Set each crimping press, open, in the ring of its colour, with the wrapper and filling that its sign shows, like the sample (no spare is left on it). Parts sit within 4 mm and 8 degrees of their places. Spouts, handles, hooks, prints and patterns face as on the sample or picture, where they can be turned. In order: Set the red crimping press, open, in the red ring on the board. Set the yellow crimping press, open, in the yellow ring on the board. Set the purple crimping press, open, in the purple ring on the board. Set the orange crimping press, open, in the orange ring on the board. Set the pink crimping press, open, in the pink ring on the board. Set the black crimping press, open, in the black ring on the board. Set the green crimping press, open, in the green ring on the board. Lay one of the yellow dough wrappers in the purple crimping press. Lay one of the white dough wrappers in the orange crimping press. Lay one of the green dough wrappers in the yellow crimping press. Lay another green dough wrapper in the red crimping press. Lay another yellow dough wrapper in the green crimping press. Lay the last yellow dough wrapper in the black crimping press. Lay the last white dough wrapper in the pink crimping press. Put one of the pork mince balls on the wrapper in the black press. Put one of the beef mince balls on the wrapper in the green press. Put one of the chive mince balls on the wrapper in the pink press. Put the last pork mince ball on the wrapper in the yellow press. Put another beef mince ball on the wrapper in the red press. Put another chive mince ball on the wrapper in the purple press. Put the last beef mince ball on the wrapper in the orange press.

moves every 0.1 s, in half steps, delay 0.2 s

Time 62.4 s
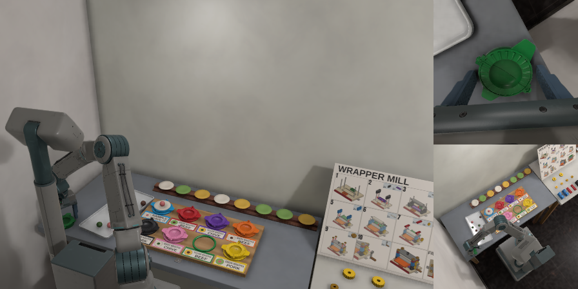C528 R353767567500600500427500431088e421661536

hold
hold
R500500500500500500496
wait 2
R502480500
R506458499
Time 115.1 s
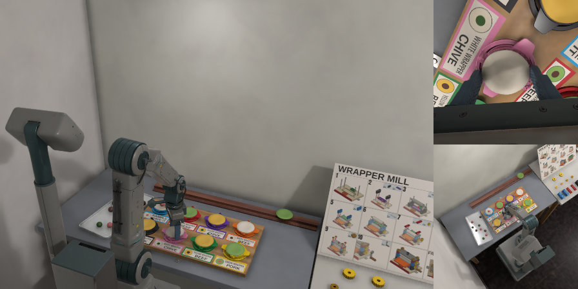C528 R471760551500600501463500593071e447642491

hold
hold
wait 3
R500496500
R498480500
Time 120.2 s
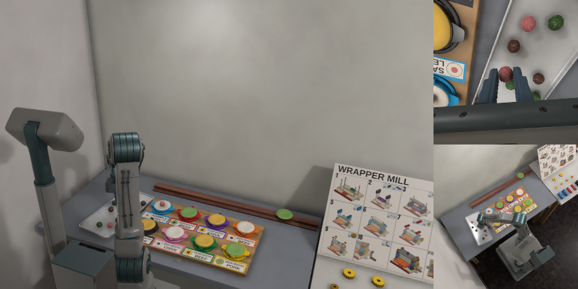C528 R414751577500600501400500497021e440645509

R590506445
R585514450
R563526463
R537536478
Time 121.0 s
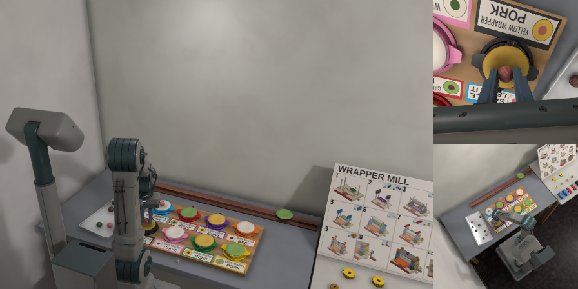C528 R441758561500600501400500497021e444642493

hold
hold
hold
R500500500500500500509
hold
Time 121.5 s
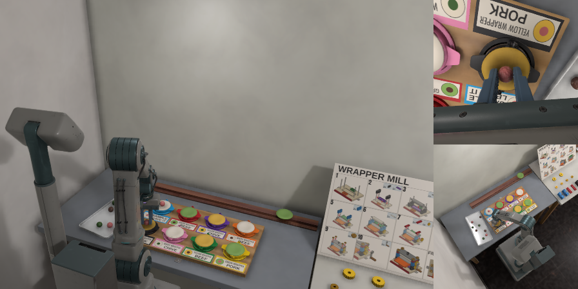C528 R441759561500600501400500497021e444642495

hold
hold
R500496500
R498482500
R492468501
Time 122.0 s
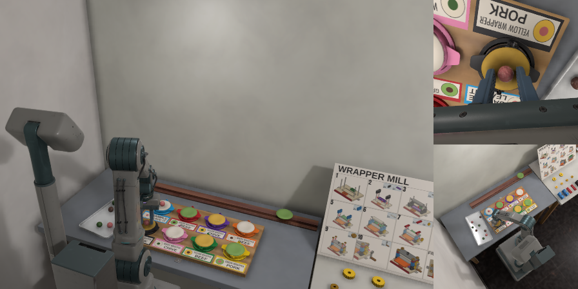C528 R441759561500600501400500497030e444642495

R463462512500492500500
R431466525500482500500
R408480535500474500500
R401494536500468500500
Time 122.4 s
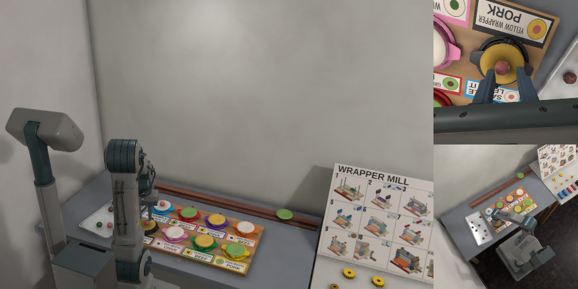C528 R438753562500600501400500495030e443642492

R403506536500464500500
R410516533500468500500
R437524522500480500500
R463526512500490502500
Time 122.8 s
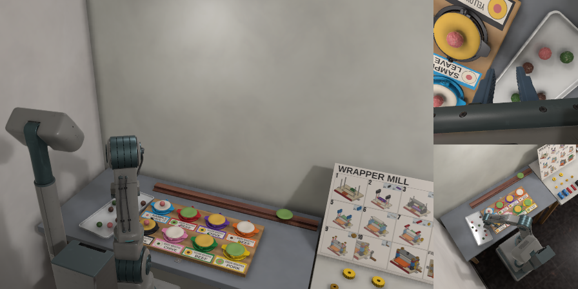C528 R417751570500600501404500473030e441643500

R487518504
hold
hold
hold
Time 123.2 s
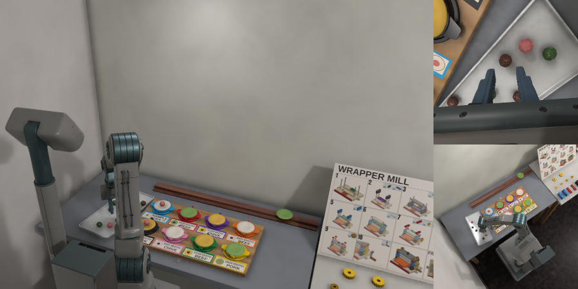C528 R408756573500600500407500463030e439645509

R500500500
R500502500
R500512500
R500526500
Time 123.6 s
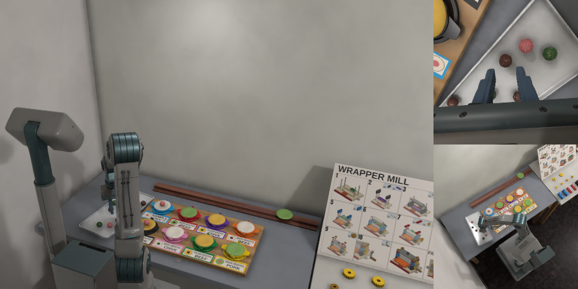C528 R408756573499600501407500463030e439645509

R500538500
R500542500
R500534500
R500524500
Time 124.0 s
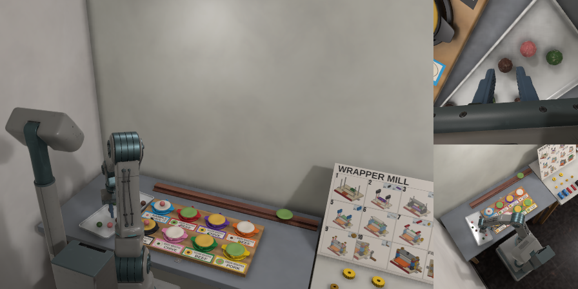C528 R408762573499600500407500463030e439646512

hold
hold
hold
R500500500500500500491
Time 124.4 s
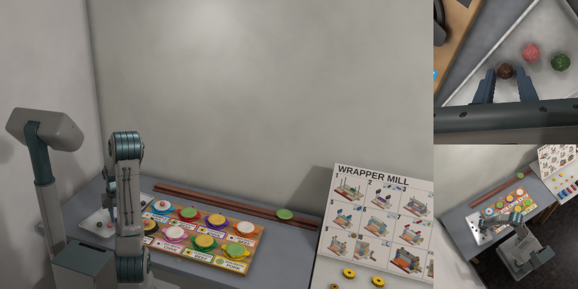C528 R408766573499600500407500463030e438647516

hold
hold
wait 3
R502484500
R504464497
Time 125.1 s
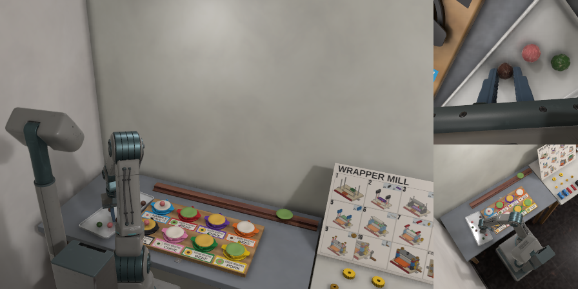C528 R407766573499600500407500463022e438647516

R519442493
R537430488
R566440479
R586464470
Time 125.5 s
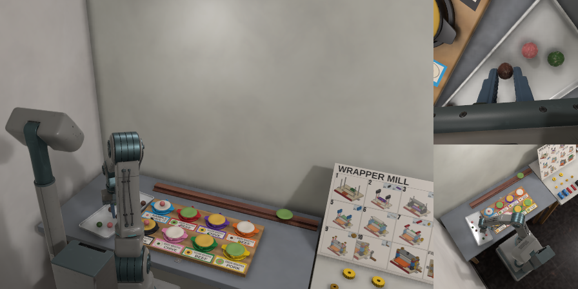C528 R408761573499600500407500463022e440645510

R596484466
R598494466
R600500466
R600500466
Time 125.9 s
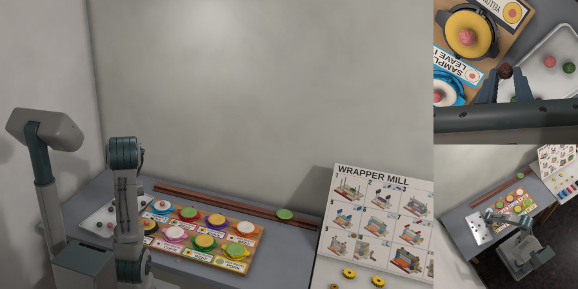C528 R423750568499600501407500463022e442642495

R600500468
R600500468
R602500465
R600500466
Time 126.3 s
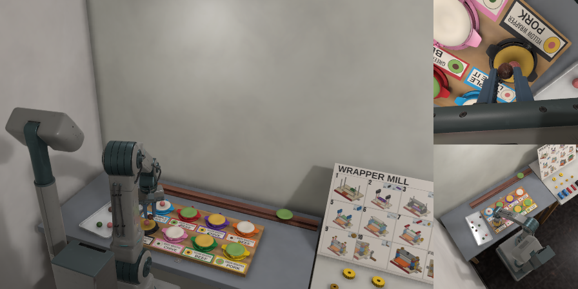C528 R447750560499600501407499463022e443641487

R600500466
R600500468
R600500468
R600502468
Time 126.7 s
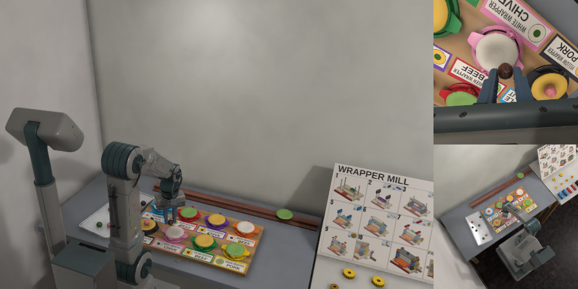C528 R469750553499600501407500463022e444641484

R598506468
R592514469
R567526477
R540536487
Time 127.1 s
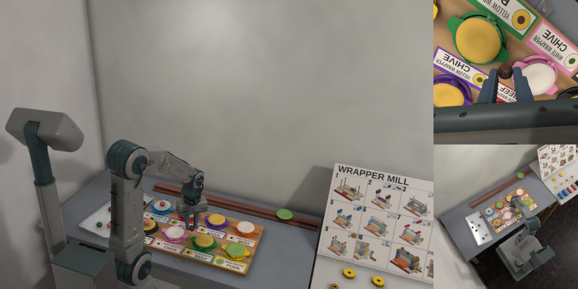C528 R491751546499600501407500463022e448641487

R517534495
R504524499
R498512500
hold
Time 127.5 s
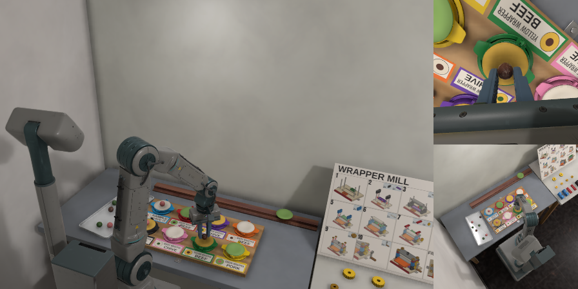C528 R501756542500600501407500463022e453642494

hold
hold
R500500500500500500509
hold
hold
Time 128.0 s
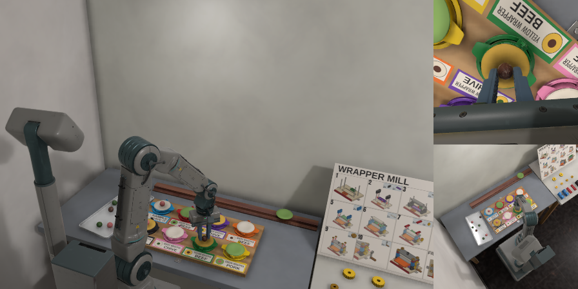C528 R501759542500600501407500463022e454642495

hold
R498488500
R496470501
R474460504
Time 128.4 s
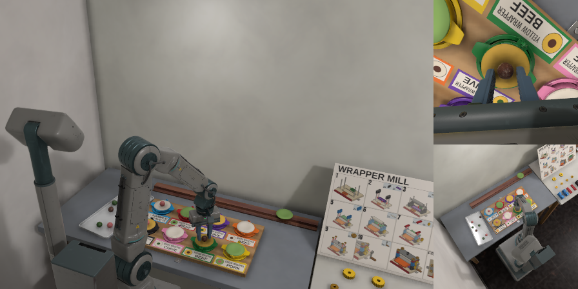C528 R501759542500600501407500463031e454642495

R437464512500498500500
R406474517500494500500
R394486519500492500500
R390496522498490500500
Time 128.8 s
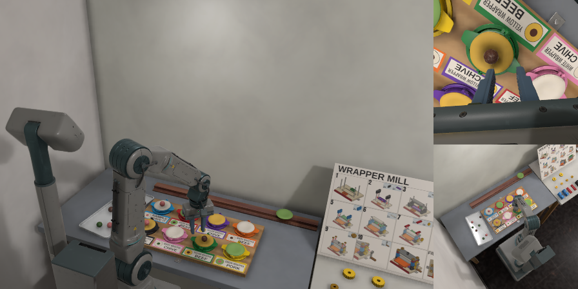C528 R492751544500600501407501462031e449641488

R388500522498488500500
R388500522500488500500
R388502522500488502500
R388502524500488502500
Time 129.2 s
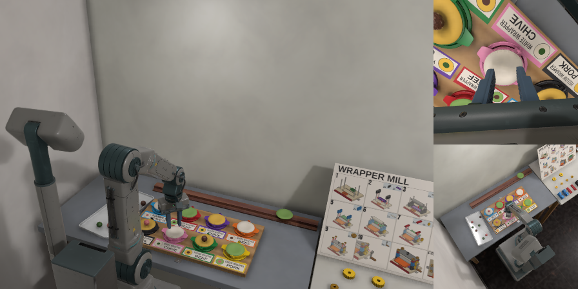C528 R471750548501600500410501456031e443641481

R386500525500488502500
R386500523500488502500
R388500522500488502500
R388500524500488502500
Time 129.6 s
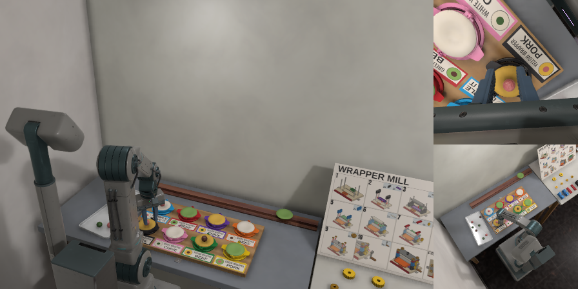C528 R444750553501600500415501448031e442641480

R386500525500488502500
R386502525500488502500
R386502525500488502500
R388504524500488502500
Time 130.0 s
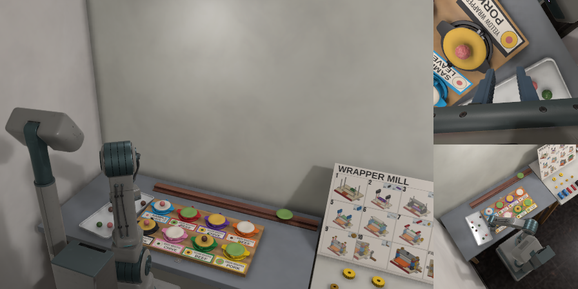C528 R420750557500600500420500440031e441641487

R392510522500490502500
R411520516500494502500
R443528511
R475524506
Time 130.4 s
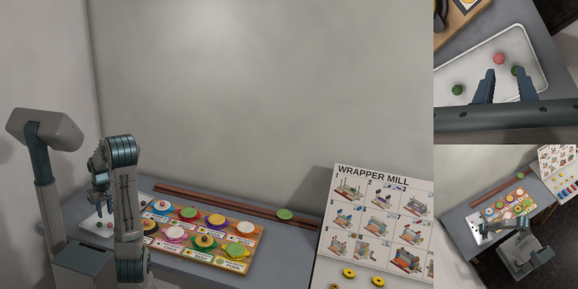C528 R396752562500600500425500434031e438643500

R492512503
hold
hold
hold
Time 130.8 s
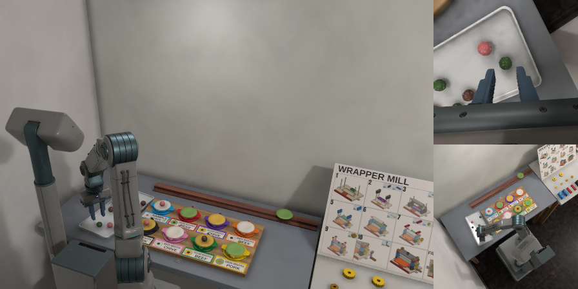C528 R391756563500600500425500434031e436645508

hold
R500514500
R500528500
R500538500
R500542500
